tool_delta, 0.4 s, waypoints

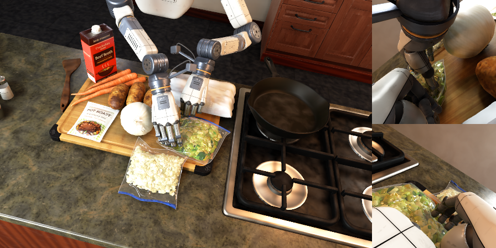R 41 704 578, 29 95 -8, 7 -11 -99, 63, tips 22 8 125, 21 87 125, 3 84 125, -13 78 121, -27 81 109. L 62 701 661, -10 99 -10, 27 13 95, 0, tips 21 -44 81, 17 -50 125, 6 -44 74, -10 -40 66, -22 -39 59. Camera 741, 7 75 66, 100 -10 0

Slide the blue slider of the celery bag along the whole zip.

R494496515501500495497t493501500i500497500m500501500r500501500l500500500 L497499502500500500500t500500500i498493501m500500500r500500501l500500501
